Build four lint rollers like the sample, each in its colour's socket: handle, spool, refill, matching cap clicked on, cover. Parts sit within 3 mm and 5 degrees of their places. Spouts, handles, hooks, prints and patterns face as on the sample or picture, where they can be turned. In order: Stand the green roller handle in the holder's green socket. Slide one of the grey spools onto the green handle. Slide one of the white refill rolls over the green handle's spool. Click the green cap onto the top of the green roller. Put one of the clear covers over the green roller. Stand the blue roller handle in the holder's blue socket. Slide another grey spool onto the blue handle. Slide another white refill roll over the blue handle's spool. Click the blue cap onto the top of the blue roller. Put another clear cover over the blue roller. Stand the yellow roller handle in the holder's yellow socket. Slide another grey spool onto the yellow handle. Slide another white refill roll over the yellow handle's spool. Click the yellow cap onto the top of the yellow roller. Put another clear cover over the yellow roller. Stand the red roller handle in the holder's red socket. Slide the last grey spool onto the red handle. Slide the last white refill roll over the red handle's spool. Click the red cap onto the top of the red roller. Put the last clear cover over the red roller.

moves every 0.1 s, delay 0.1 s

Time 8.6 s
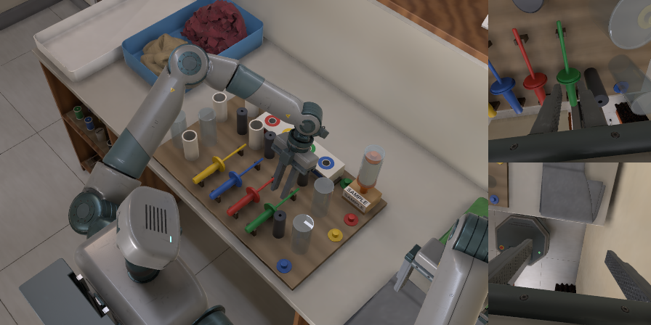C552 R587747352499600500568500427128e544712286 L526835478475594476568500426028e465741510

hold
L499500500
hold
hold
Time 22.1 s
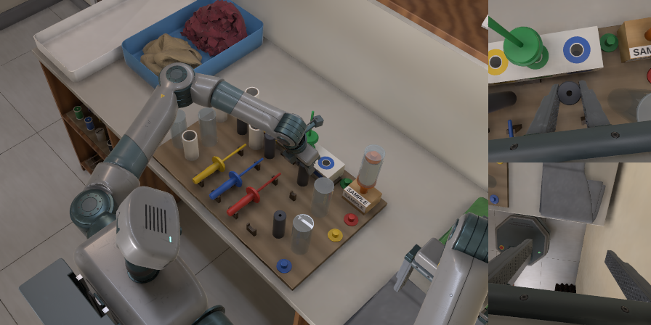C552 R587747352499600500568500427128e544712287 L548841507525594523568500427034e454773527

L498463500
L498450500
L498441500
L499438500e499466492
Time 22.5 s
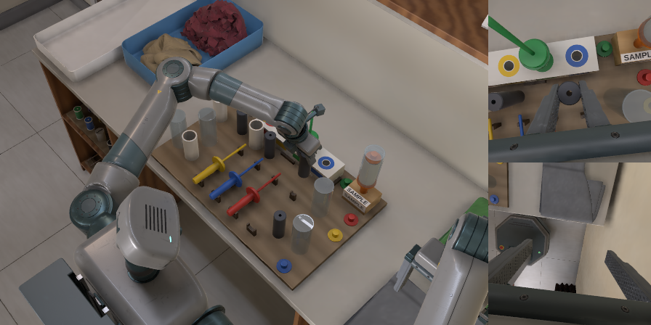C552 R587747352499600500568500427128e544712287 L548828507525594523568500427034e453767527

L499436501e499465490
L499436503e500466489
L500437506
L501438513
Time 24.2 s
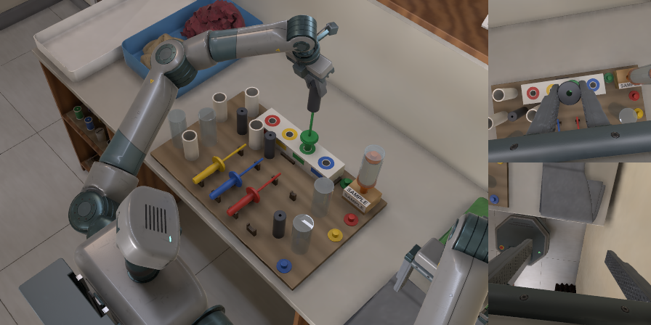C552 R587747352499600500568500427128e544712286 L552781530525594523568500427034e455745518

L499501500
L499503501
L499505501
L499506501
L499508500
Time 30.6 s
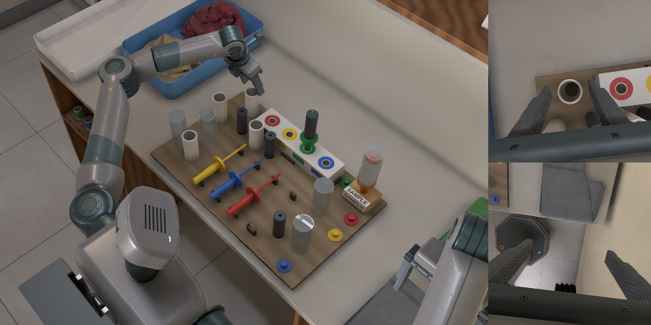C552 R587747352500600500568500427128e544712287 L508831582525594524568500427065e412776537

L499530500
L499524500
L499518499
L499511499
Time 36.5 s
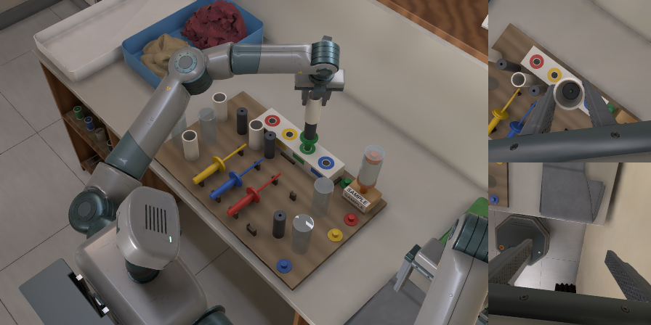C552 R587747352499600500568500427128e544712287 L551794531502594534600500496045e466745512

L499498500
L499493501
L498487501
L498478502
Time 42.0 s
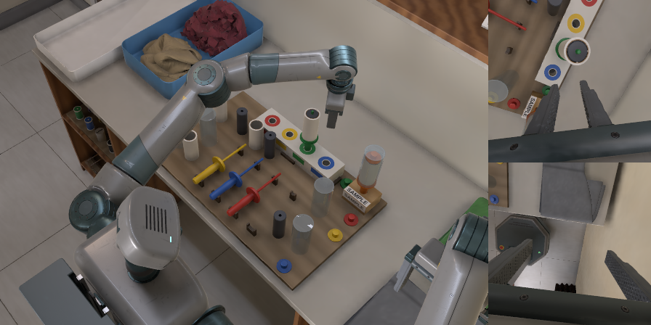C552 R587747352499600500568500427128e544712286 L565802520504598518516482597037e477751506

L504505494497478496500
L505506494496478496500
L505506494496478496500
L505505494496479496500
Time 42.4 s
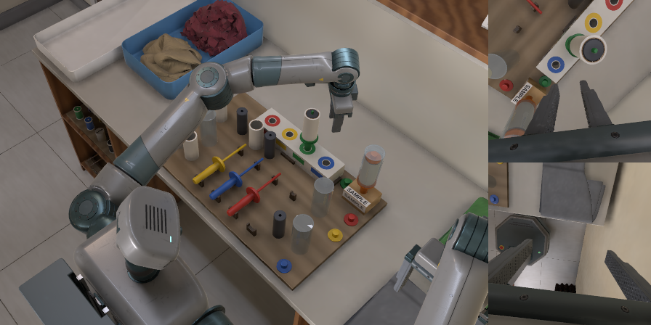C552 R587747352500600500568500427128e544712286 L567804518505599515488486598037e479752505

L504505494496479496500
L504505494496479497500
L504505495496478497500
L504506495497478497500
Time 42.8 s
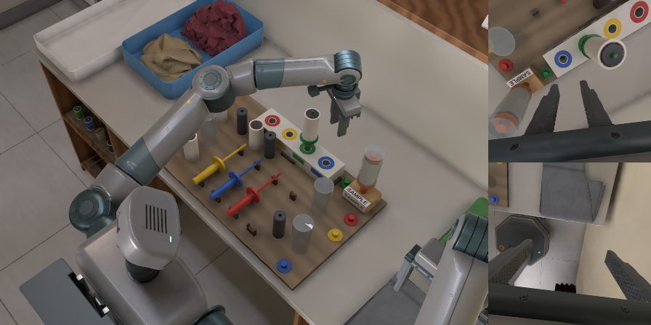C552 R587747352499600500568500427128e544712286 L569806516506599511462492592037e481754504

L504506494497478497500
L504506494496478498500
L504506494496478498500
L504506494496478498500
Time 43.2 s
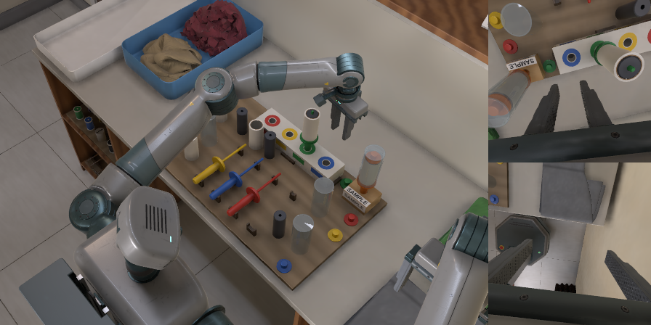C552 R587747352499600500568500427128e544712286 L571809514506599509438497578037e483755503

L504506494496479498500
L504505495496479498500
L504505495496478498500
L504506494496478498500
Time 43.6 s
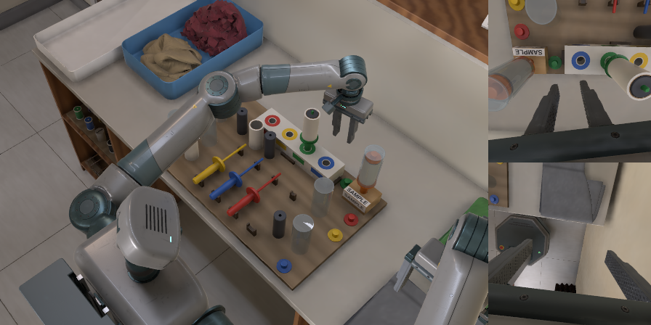C552 R587747352499600500568500427128e544712286 L573811512506600505419502558037e485757502

L504507494496478498500
L503507494496478499500
L503506495496478499500
L504506495496478499500
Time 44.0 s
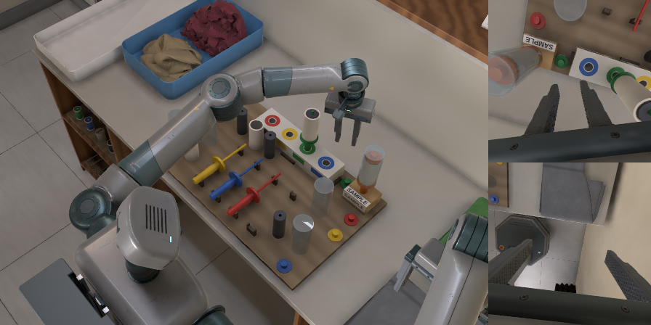C552 R587747352499600500568500427128e544712286 L575814510507600502406506533037e486759501

L504506495496478499500
L503506495496479500500
L503506495495479500500
L503507495495478500500
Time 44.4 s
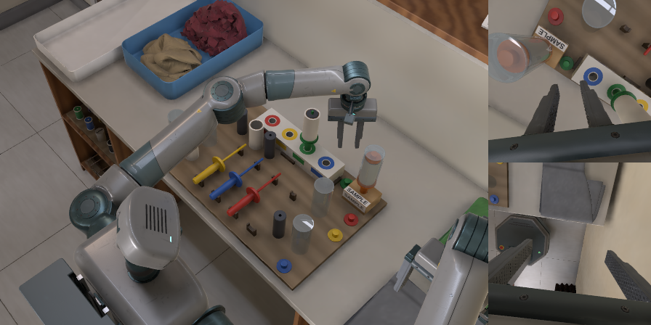C552 R587747352499600500568500427128e544712286 L577816508508600499400508506037e487760500

L503507495496478500500
L502507495496478500500
L502507495496478500500
L502508496495478501500
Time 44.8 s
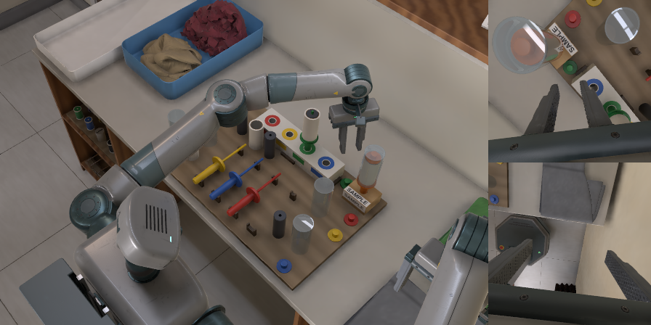C552 R587747352499600500568500427128e544712286 L579819506508600496403507478037e489762499

L503508496495478501500
L503509496495478501500
L503511495496478501500
L502515495496479501500
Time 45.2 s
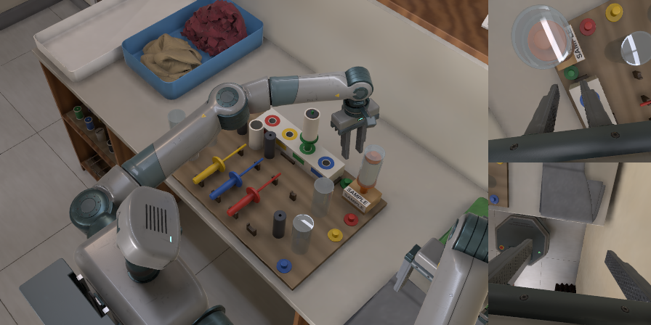C552 R587747352499600500568500427128e544712286 L581822505509599492413504452037e490764498

L502525496497483501500
L501535497497489501500
L500543498
L499543499499498500500
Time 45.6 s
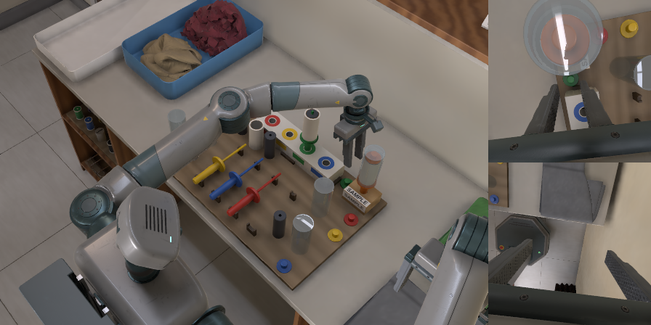C552 R587747352500600500568500427128e544712286 L582831503509599490425500433037e491769499

L498534500
L498522500e502510500
L498510500
hold
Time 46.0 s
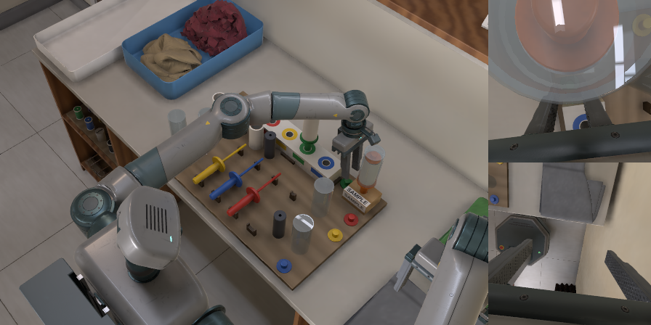C552 R587747352499600500568500427128e544712286 L582844503509599489427499432037e491776501

hold
hold
L498507500501500500500
L498515500
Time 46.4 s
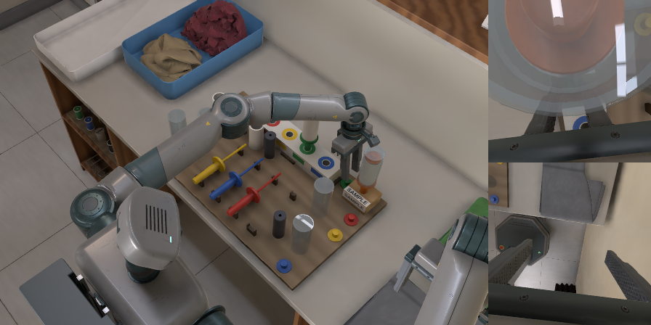C552 R587747352499600500568500427128e544712286 L582845503509599489427500432037e491776501

L498524500
L499527501
L498524500500500499500
L498517500
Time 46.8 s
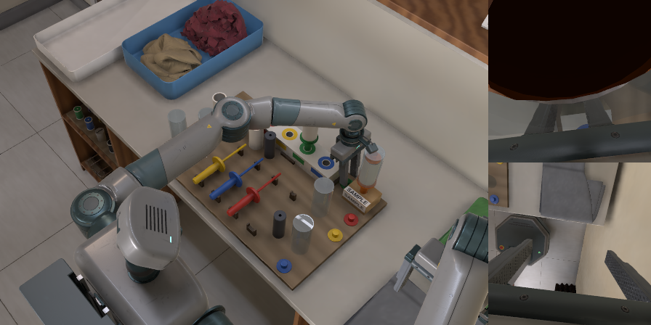C552 R587747352499600500568500427128e544712287 L582854503509599490427500432037e491780501

L498508500
hold
hold
hold
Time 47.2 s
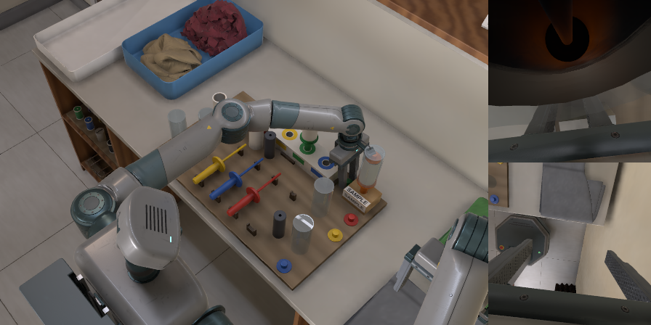C552 R587747352500600500568500427128e544712286 L582858503510599490427501432037e490782502

L499499500500500500463
hold
L498499500
hold
L498495500
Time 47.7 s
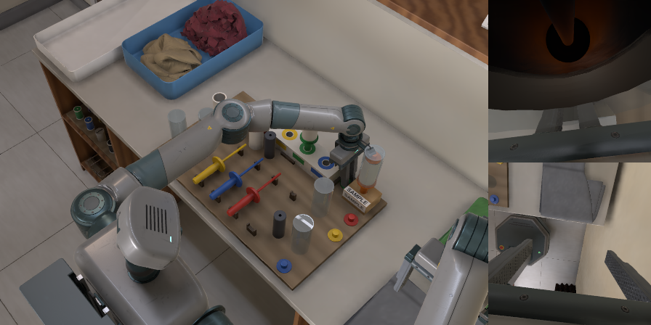C552 R587747352499600500568500427128e544712286 L582858503510599490427500432019e491782501

L498489500
L498476500
L498461500
L498447499
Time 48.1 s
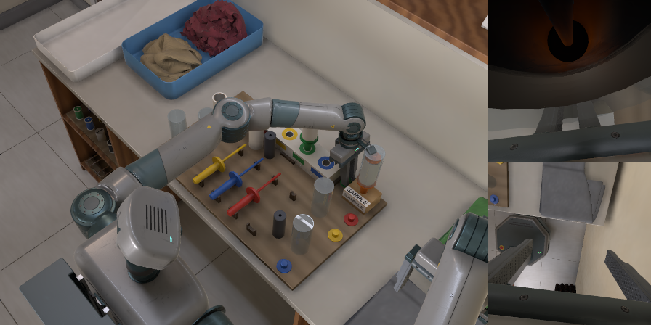C552 R587747352499600500568500427128e544712286 L582854503510599490427500432019e490780502

L498441499
L498444499500503500500
L497454500501508500500
L497465501502513499500
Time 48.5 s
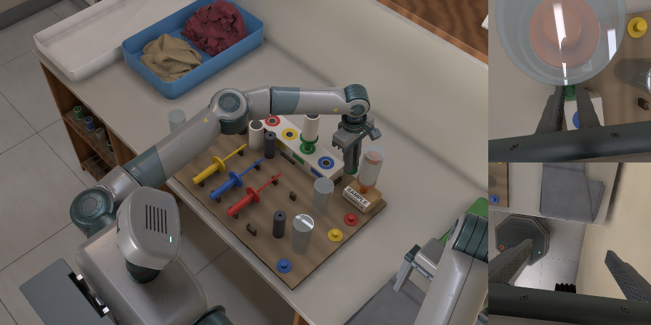C552 R587747352500600500568500427128e544712286 L582835503510599490426501433019e490770500

L496475502503518499500
L496482502504521498500
L495486502504523499500
L495488502504523499500
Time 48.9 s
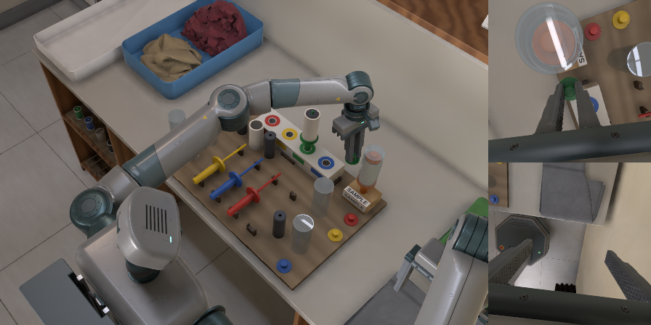C552 R587747352499600500568500427128e544712287 L581825504509599492414504449019e490765498

L495489503503522499500
L495489503503522499500
L495489503503522499500
L495489503503522499500
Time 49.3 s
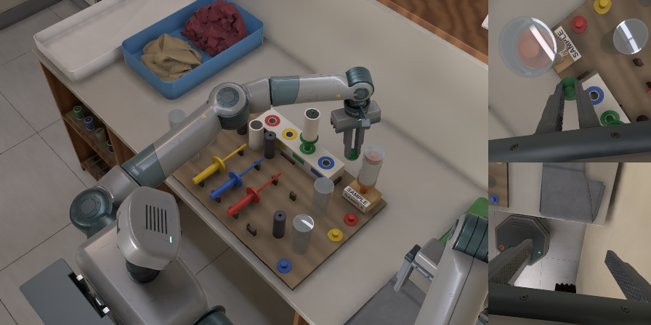C552 R587747352499600500568500427128e544712287 L580821505508599493403506476019e490763498

L494490503503522499500
L494490504503522499500
L493490504503522499500
L493490504503522499500
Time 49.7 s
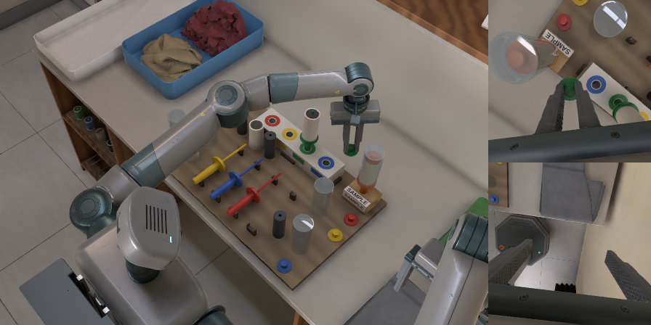C552 R587747352499600500568500427128e544712287 L579817506508600495400508504019e489761498

L493490504503522499500
L494491504503522499500
L494491504503522500500
L493491504503523500500
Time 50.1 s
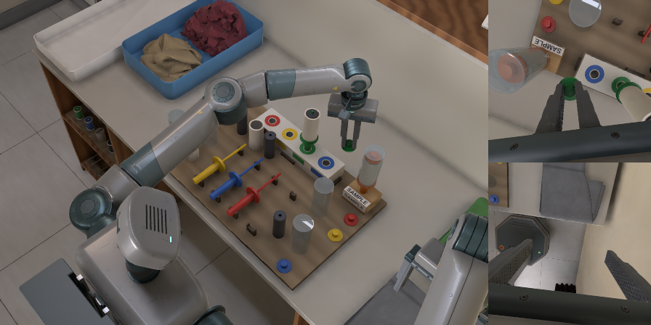C552 R587747352499600500568500427128e544712287 L577814507507600497405508531019e488760499

L493490504503523500500
L493490505503522500500
L493491505503522500500
L492492505503522500500
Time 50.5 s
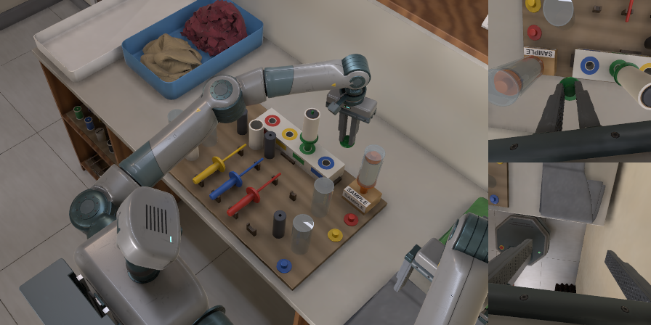C552 R587747352499600500568500427128e544712286 L575811509507600499418506557019e487758500

L492492505503522500500
L492491505503522500500
L492491505502522501500
L492491505502522501500
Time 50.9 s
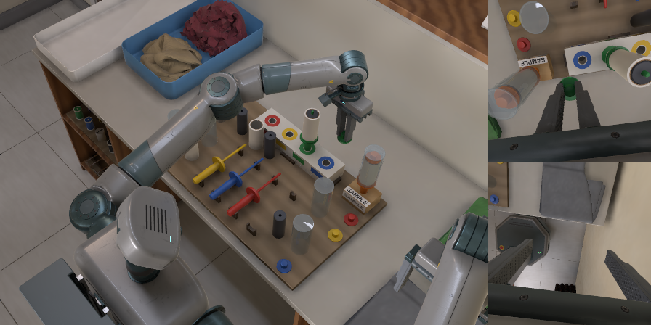C552 R587747352499600500568500427128e544712286 L573808511506600501437503578019e485757501

L492492505503522501500
L492492505503522501500
L492492505503522501500
L492492505502522501500
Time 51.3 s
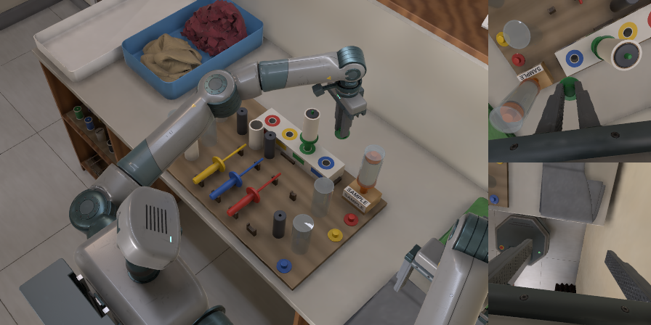C552 R587747352499600500568500427128e544712286 L571806513505600502461500592019e484755502

L492492505502523501500
L492493506502523501500
L491493506502522501500
L491493506502522501500
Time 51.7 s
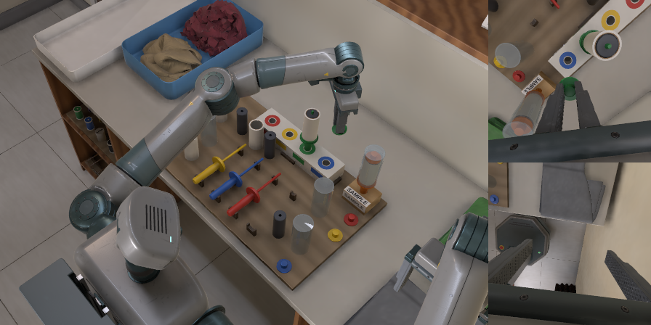C552 R587747352499600500568500427128e544712286 L569803515505600504489497599019e482754503

L491492506503522502500
L492492505503522502500
L492492505502522502500
L492493505502522502500
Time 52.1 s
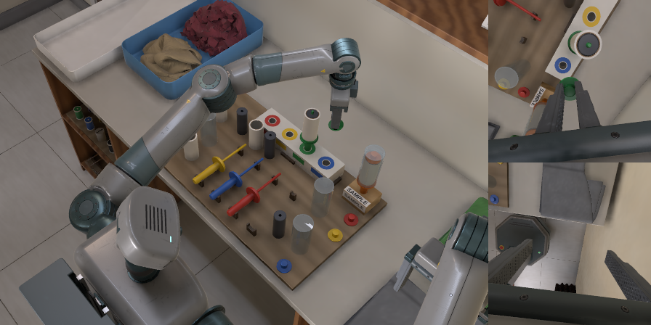C552 R587747352499600500568500427128e544712286 L566801517504600506517494598019e481753504

L491493506502522502500
L491493506502522502500
L491492506502522502500
L492493506502522502500
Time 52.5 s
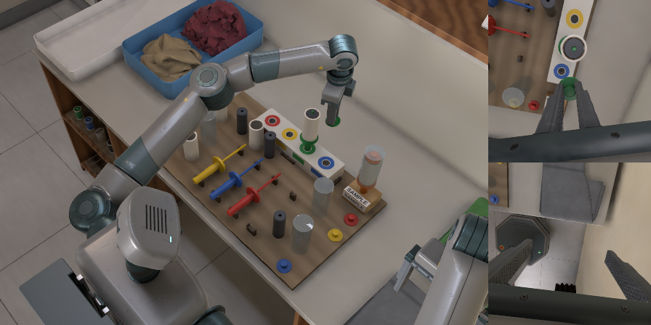C552 R587747352499600500568500427128e544712286 L564799519503600507544492590019e479752505

L492493506502522502500
L492493506502522502500
L491493506502522502500
L491493506502522503500
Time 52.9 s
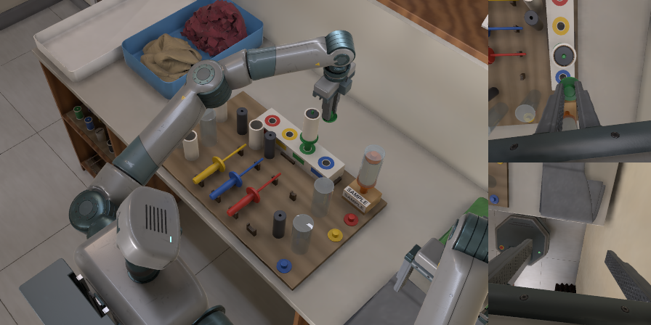C552 R587747352499600500568500427128e544712286 L561796521503600509567491574019e477751506

L491494506502523503500
L491494506502523503500
L491494506502522503500
L491493506502522503500
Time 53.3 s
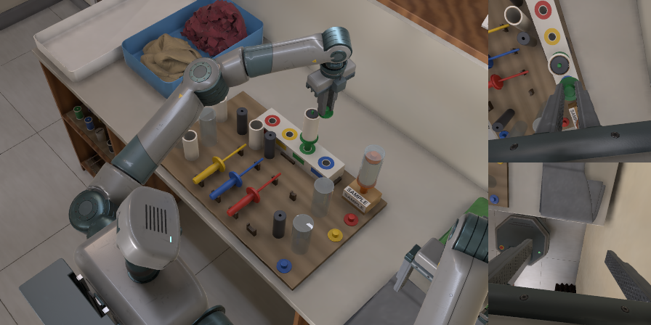C552 R587747352499600500568500427128e544712286 L559794523502599511585493551019e475750507

L491494506502522503500
L490494507502522503500
L489495508501522503500
L487498509501522504500
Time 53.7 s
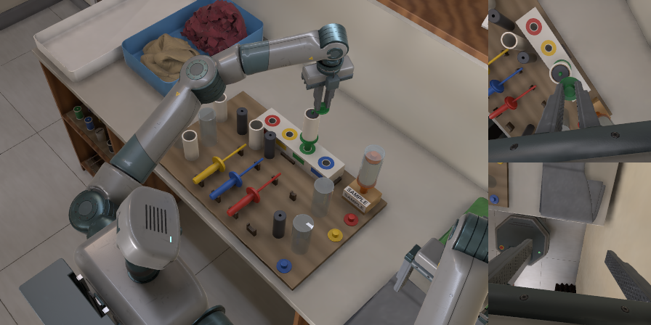C552 R587747352499600500568500427128e544712286 L556792525501599513597495526019e473749508

L486504510501521504500
L487509509501517503500
L491513506501510501500
L495511503
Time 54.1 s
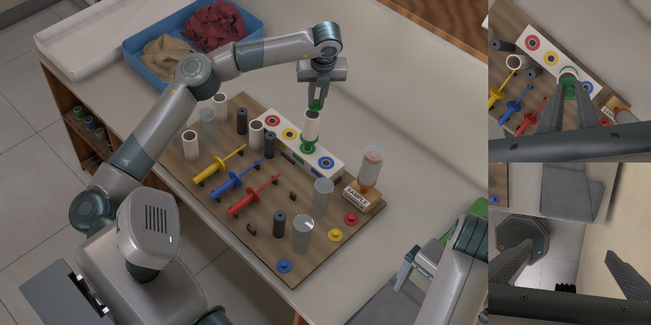C552 R587747352499600500568500427128e544712286 L552793529500599514600500500019e470750511

hold
hold
hold
hold
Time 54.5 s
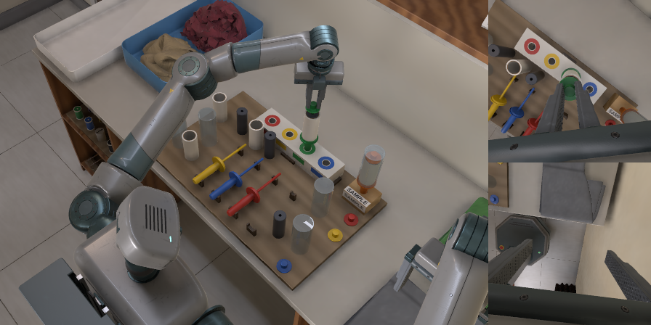C552 R587747352499600500568500427128e544712286 L551796530501599515600500496019e468751513

hold
L499502500
L499503500
L499505501
L499506501
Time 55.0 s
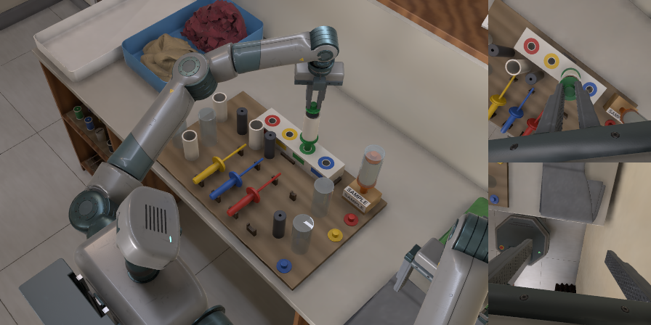C552 R587747352499600500568500427128e544712286 L551797530501599514600500496019e468752513

L498508501
L498510500
L498511500
L498512500
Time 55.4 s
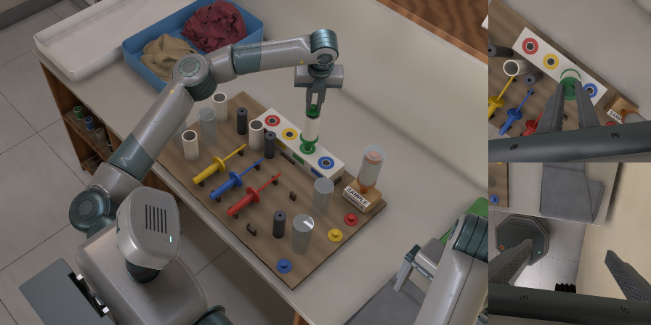C552 R587747352499600500568500427128e544712286 L551800530501599514600500496019e468753514

L498512500
L499512500
L499515500
L499518501
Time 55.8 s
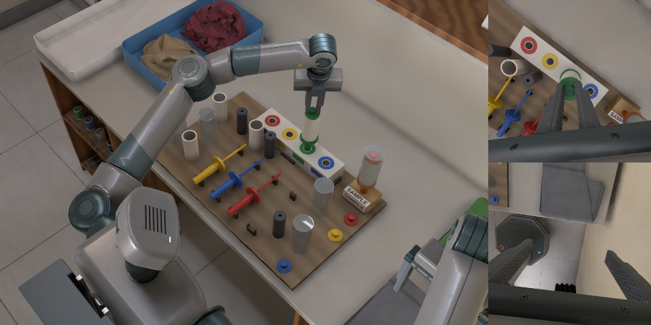C552 R587747352500600500568500427128e544712286 L551803530501599515600499497019e467755515

hold
L499515503
L499508503
L499502502
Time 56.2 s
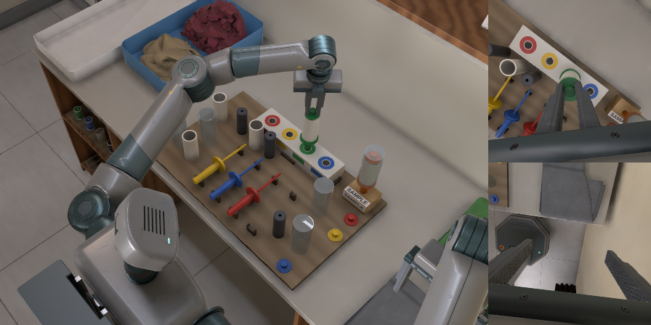C552 R587747352500600500568500427128e544712287 L551803529502599515600499497019e467755516

L499496502
L498491501
L498490500
hold
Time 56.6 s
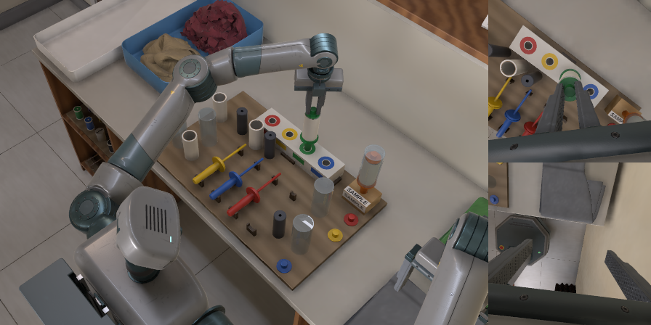C552 R588748353499600500568500427128e544712287 L551803530501599514600500497019e468755515

hold
hold
hold
L498504500
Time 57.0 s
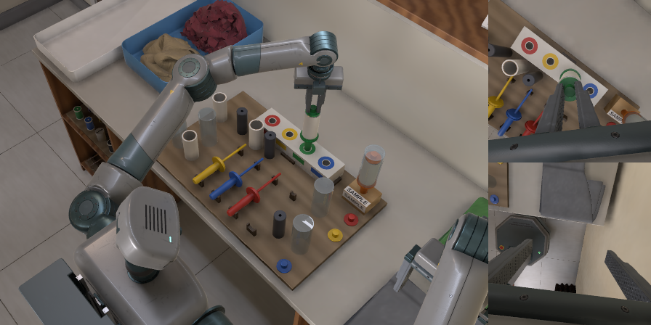C552 R587747352500600500568500427128e544712286 L551801530501599514600500496019e468754515

L498508500
L498507500
L498503500500500500513
hold
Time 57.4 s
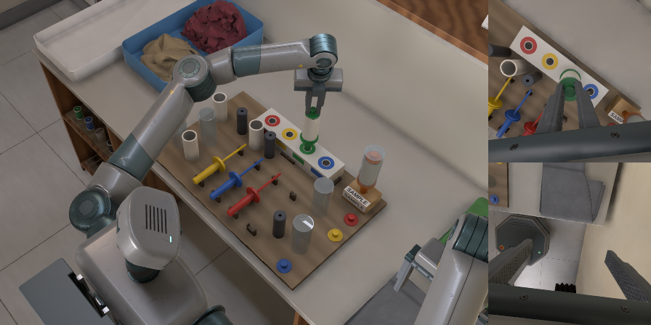C552 R587747352499600500568500427128e544712286 L551803530501599514600500497019e467755515

hold
hold
hold
L498498494e501496498
L498497486
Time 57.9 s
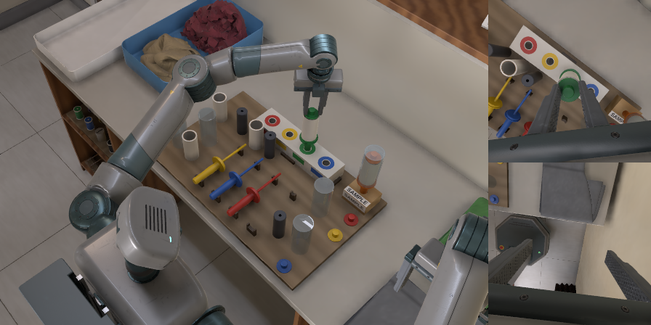C552 R587747352499600500568500427128e544712286 L551803530501599514600500497032e467755515

L497494473500502500500
L497494463501505499500
L499497459502510499500
L502503460504515498500
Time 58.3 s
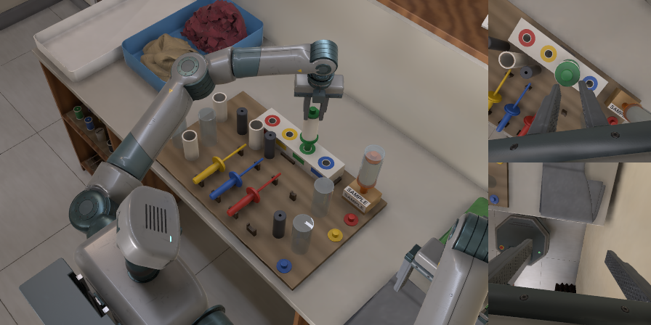C552 R587747352499600500568500427128e544712286 L551802522501599515600500494032e466753515

L504508463504519498500
L505512465504521498540
L505513466504521498540
L506514466505521497525
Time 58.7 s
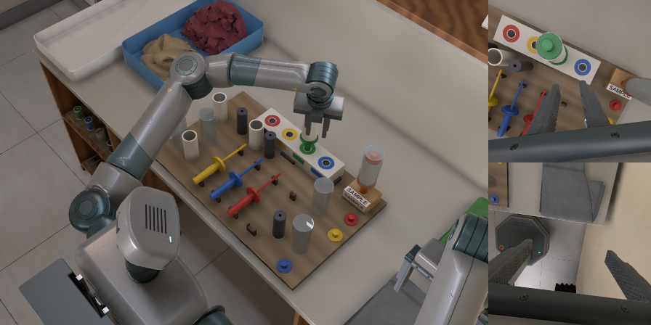C552 R587747352499600500568500427128e544712286 L553804508507598520596498473049e466753515

L506514466505521497500
L506514465504521498500
L506514466504521498500
L506515466504520498500
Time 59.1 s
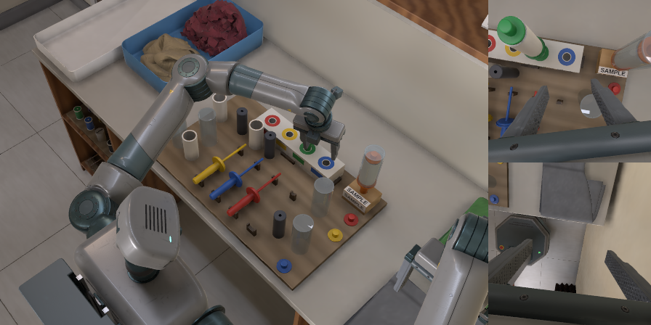C552 R587747352499600500568500427128e544712286 L555810495516596523586498448074e468755515

L506517467504519498500
L505518469504516498500
L503517478502510499500
L501514488501505499500
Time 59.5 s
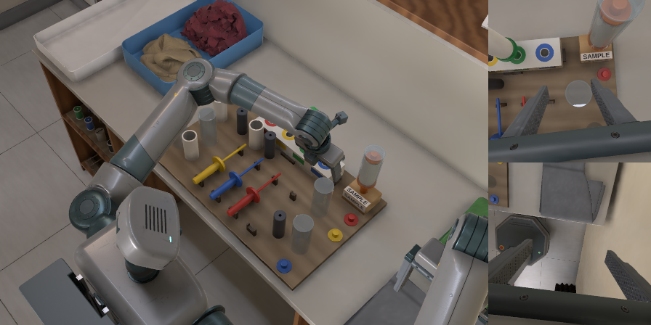C552 R587747352499600500568500427128e544712287 L558816484524594523571500430074e471757514

L499508496
hold
hold
hold
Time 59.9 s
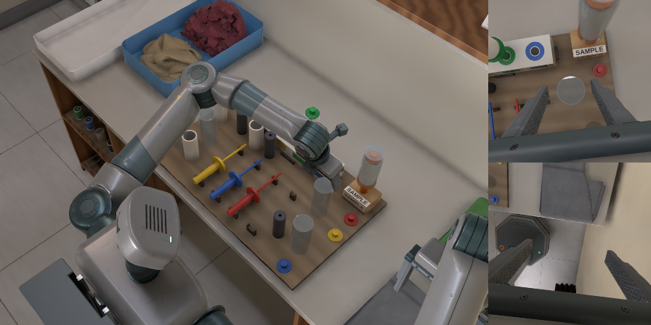C552 R587747352499600500568500427128e544712287 L559820481525594523568500426074e472759514

L499499500
hold
hold
L499499500
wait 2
L499503500
L499509500
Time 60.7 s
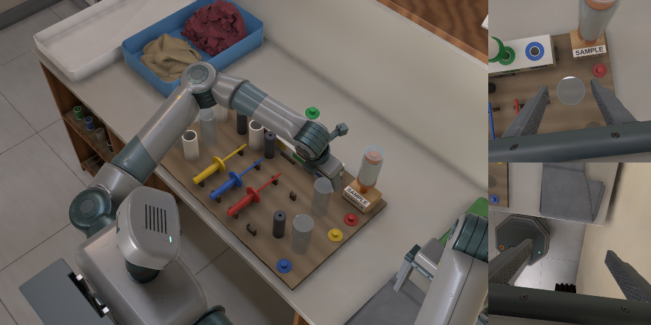C552 R587747352499600500568500427128e544712287 L559820480525594523568500427074e472759514

L499518499
L499525499
L499526500
L499522500
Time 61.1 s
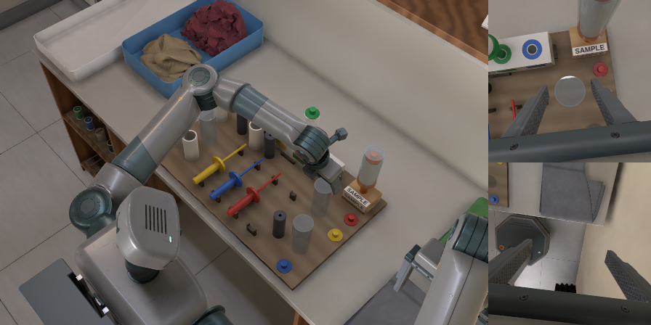C552 R587747352499600500568500427128e544712287 L559826480525594523568500427074e473763514

L499515500
L498510500
L498505500
hold
